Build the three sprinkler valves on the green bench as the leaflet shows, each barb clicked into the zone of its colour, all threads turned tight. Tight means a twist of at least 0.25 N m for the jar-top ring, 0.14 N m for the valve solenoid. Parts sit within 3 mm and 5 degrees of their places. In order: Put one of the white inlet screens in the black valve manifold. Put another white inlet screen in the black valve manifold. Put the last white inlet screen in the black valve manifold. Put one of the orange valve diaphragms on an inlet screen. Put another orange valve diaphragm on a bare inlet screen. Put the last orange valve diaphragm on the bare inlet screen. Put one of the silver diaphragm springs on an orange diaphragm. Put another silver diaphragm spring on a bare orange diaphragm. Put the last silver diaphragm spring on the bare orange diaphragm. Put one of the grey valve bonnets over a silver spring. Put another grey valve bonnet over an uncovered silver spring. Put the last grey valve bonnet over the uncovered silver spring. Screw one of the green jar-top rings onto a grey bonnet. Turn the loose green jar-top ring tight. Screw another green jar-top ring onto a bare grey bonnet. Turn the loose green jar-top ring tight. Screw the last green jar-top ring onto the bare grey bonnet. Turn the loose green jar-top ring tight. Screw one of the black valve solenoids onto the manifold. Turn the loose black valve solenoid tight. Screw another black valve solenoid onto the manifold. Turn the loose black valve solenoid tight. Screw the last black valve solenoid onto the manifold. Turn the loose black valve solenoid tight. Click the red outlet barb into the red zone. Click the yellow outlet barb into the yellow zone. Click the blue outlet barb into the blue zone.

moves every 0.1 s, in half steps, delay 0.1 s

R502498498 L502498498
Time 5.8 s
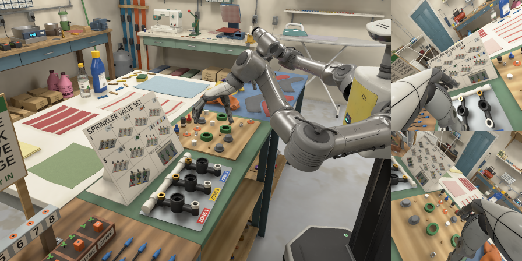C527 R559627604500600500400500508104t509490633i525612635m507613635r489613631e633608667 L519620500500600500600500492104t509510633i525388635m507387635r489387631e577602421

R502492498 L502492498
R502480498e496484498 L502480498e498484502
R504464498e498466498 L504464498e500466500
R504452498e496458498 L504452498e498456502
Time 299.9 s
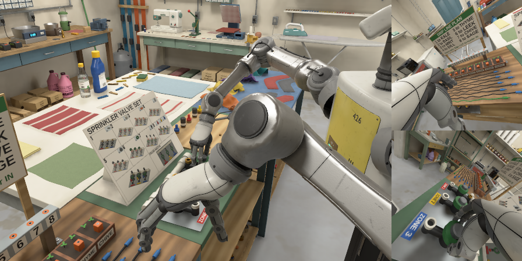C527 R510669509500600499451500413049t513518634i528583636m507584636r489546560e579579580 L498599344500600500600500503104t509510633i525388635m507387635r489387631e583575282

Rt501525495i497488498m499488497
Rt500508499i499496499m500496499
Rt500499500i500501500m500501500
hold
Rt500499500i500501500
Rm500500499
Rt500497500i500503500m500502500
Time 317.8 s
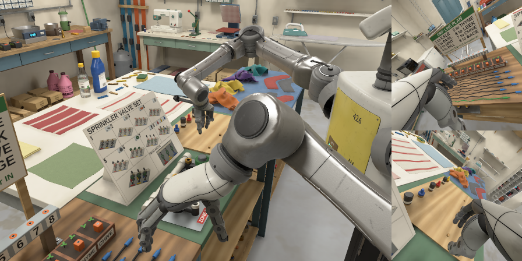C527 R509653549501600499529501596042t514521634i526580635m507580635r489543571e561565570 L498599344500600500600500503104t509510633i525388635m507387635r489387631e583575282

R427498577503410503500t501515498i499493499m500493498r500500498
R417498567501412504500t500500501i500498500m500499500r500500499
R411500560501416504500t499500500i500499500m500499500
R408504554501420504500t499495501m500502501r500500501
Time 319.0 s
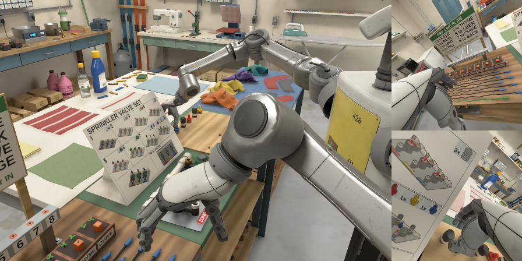C527 R473662576501600500420500560037t514524634i525577635m507577635r489543571e569570575 L498599344500600500600500503104t509510633i525388635m507387635r489387631e583575282

R501512499500500503500
R500528497
R500534497
R500530497
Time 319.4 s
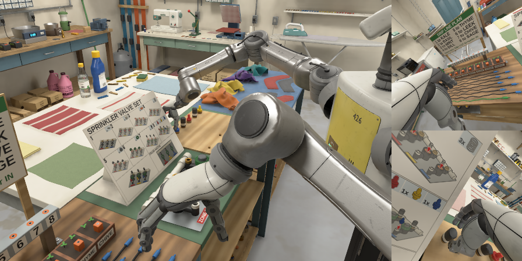C527 R473666576500600500420500560037t514524634i525577635m507577635r489543571e569571575 L498599344500600500600500503104t509510633i525388635m507387635r489387631e583575282

R501518499
hold
hold
Rt500502500i500499500m500499500
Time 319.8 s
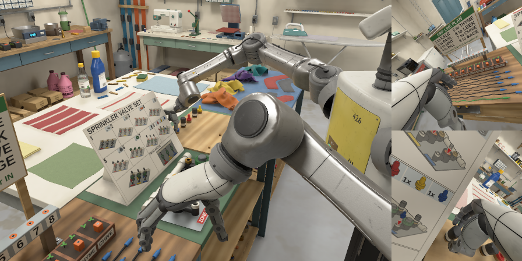C527 R473670576500600500420499560037t514524634i525577635m507577635r489543571e567573574 L498599344500600500600500503104t509510633i525388635m507387635r489387631e583575282

Rt501506500i500496500m500495500
hold
Rt501505500i500496500m500495500
Rt501504500i500496500m500495500
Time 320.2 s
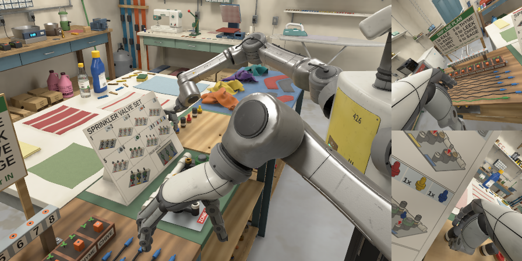C527 R473670576500600500420499560027t515529634i525574635m507573635r489543571e567573574 L498599344500600500600500503104t509510633i525388635m507387635r489387631e583575282

Rt501504500i500496500m500495500
Rt501504500i500496500m500495500
Rt500499500i500496500m500501500
Ri500498500
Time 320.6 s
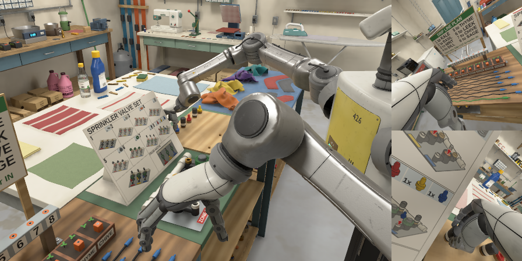C527 R473670576499600500420499560022t515532635i526570635m507569636r489543571e567573574 L498599344500600500600500503104t509510633i525388635m507387635r489387631e583575282

Rt501512497i499496499m500494498r500500499
Rt503523493i499493497m499489496r500500497
Rt502519495i499494498m499491497
Rt502519494i499492497m500491496r500500497
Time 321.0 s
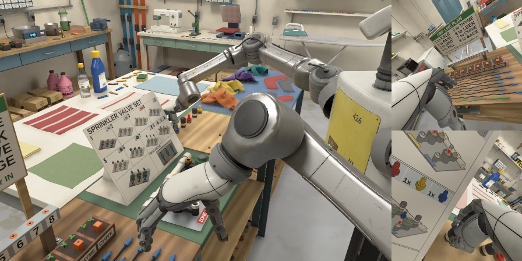C527 R473670576500600500420499560019t516533634i526569635m507569635r489543569e567573574 L498599344500600500600500503104t509510633i525388635m507387635r489387631e583575282

Rt502519494i499491497m500490496r500500497
Rt502519493r500500497
Rt502519493r500500497
Rt501519494r500501497
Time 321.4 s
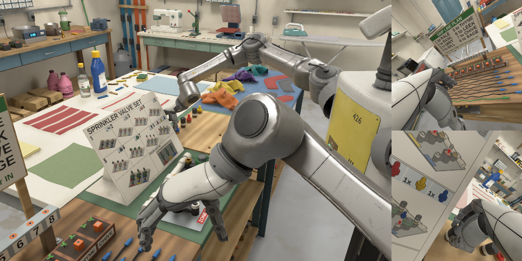C527 R473670576500600500420499560019t516534634i526569635m507569635r489543566e567573574 L498599344500600500600500503104t509510633i525388635m507387635r489387631e583575282

R501492499t501519494r500501497
R503472497t501519494r500501497
R506448497499498501500t501519494
R521428491499496501500t501519494r500501498
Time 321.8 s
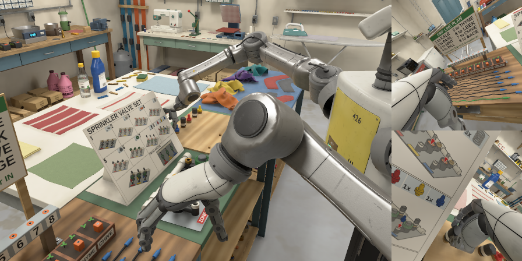C527 R473666575499600500420499560019t516534634i526568635m507569635r489545562e568572575 L498599344500600500600500503104t509510633i525388635m507387635r489387631e583575282

R539418480500492500500t502522492i498490497m500488495
R563434465500484500500t502525492i498489497m499487495r500502499
R583460451500478500500t502527490i498487496m499486494
R589482440499476499500t502527490
